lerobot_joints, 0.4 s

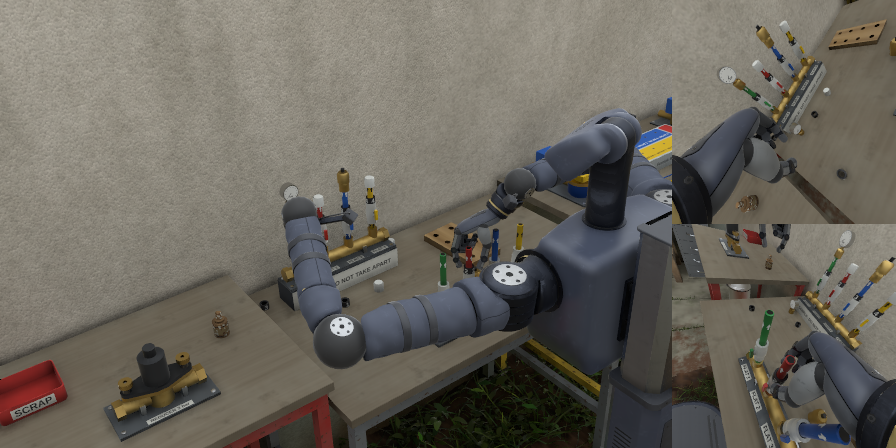R joints 90 35 -87 127 72 -55 59, 384 43 169, -22 24 -95, 71 71 2, 19, tips 15 23 124, 15 71 126, 6 43 74, -10 41 66, -22 39 59. L joints 96 82 -78 102 101 -71 -9, 500 393 247, 0 -1 -100, -87 50 0, 16, tips 15 -25 124, 15 -69 125, 6 -43 74, -10 -40 66, -21 -39 60. Torso joints 594. Base. Camera -756 1034 1173, 75 -42 -50, -53 -85 -8
{"right_j1.pos": 90.1, "right_j2.pos": 35.0, "right_j3.pos": -87.3, "right_j4.pos": 126.8, "right_j5.pos": 72.1, "right_j6.pos": -54.6, "right_j7.pos": 58.9, "right_grip.pos": 20, "right_thumb_x.pos": 15.0, "right_thumb_y.pos": 22.7, "right_thumb_z.pos": 124.3, "right_index_x.pos": 15.2, "right_index_y.pos": 71.2, "right_index_z.pos": 125.6, "right_middle_x.pos": 6.2, "right_middle_y.pos": 43.2, "right_middle_z.pos": 74.0, "right_ring_x.pos": -10.2, "right_ring_y.pos": 41.1, "right_ring_z.pos": 65.6, "right_little_x.pos": -21.6, "right_little_y.pos": 39.0, "right_little_z.pos": 59.3, "left_j1.pos": 96.3, "left_j2.pos": 81.8, "left_j3.pos": -77.8, "left_j4.pos": 102.3, "left_j5.pos": 100.8, "left_j6.pos": -71.2, "left_j7.pos": -8.5, "left_grip.pos": 17, "left_thumb_x.pos": 15.1, "left_thumb_y.pos": -25.0, "left_thumb_z.pos": 123.9, "left_index_x.pos": 15.2, "left_index_y.pos": -69.0, "left_index_z.pos": 125.1, "left_middle_x.pos": 6.2, "left_middle_y.pos": -43.4, "left_middle_z.pos": 73.9, "left_ring_x.pos": -9.8, "left_ring_y.pos": -39.8, "left_ring_z.pos": 65.9, "left_little_x.pos": -21.5, "left_little_y.pos": -38.8, "left_little_z.pos": 59.6, "t1.pos": 594.0, "forward.pos": 0.0, "left.pos": 0.0, "turn_left.pos": 0.0}

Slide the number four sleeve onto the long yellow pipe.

{"right_j1.pos": 97.4, "right_j2.pos": 37.6, "right_j3.pos": -80.6, "right_j4.pos": 125.6, "right_j5.pos": 85.4, "right_j6.pos": -59.4, "right_j7.pos": 54.7, "right_grip.pos": 23, "right_thumb_x.pos": 15.0, "right_thumb_y.pos": 20.7, "right_thumb_z.pos": 124.3, "right_index_x.pos": 15.2, "right_index_y.pos": 73.2, "right_index_z.pos": 125.6, "right_middle_x.pos": 6.1, "right_middle_y.pos": 43.8, "right_middle_z.pos": 73.6, "right_ring_x.pos": -10.2, "right_ring_y.pos": 40.3, "right_ring_z.pos": 65.8, "right_little_x.pos": -21.3, "right_little_y.pos": 39.4, "right_little_z.pos": 59.5, "left_j1.pos": 87.8, "left_j2.pos": 85.9, "left_j3.pos": -81.2, "left_j4.pos": 102.1, "left_j5.pos": 107.3, "left_j6.pos": -62.4, "left_j7.pos": -16.1, "left_grip.pos": 22, "left_thumb_x.pos": 15.1, "left_thumb_y.pos": -22.0, "left_thumb_z.pos": 123.9, "left_index_x.pos": 15.2, "left_index_y.pos": -72.0, "left_index_z.pos": 125.1, "left_middle_x.pos": 6.6, "left_middle_y.pos": -43.5, "left_middle_z.pos": 74.2, "left_ring_x.pos": -9.8, "left_ring_y.pos": -39.7, "left_ring_z.pos": 65.8, "left_little_x.pos": -21.3, "left_little_y.pos": -38.7, "left_little_z.pos": 59.7, "t1.pos": 595.1, "forward.pos": 0.1, "left.pos": 0.0, "turn_left.pos": 0.0}
